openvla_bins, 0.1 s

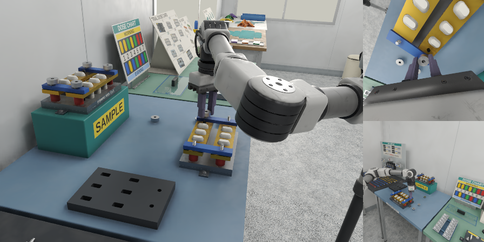R 72 -27 864, -5 90 43, -81 22 -55, 25. Base. Camera 429, 4 -90 -44

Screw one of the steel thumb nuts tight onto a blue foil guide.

128 128 128 128 128 128 93 128 128 128
